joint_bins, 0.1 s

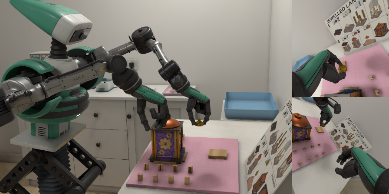R joints 106 80 -82 120 93 -67 11, 465 -248 261, 0 1 -100, 86 51 1, 16, tips 15 31 125, 24 62 125, 6 63 126, -10 40 66, -22 39 60. L joints 123 21 -117 95 74 -71 95, 572 39 185, 0 -1 -100, -95 -30 0, 14, tips 15 -26 125, 15 -65 125, 6 -45 63, -10 -42 56, -22 -41 51. Torso joints 241. Base. Camera 700 -1192 585, -25 94 -24, 97 25 -4

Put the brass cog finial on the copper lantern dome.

128 128 128 128 128 128 128 44 128 128 128 128 128 128 128 128 128 128 128 128 128 128 128 131 125 128 130 135 112 150 1 128 128 128 128 128 128 128 128 128 128 128 128 128 128 128 129 128 128 128
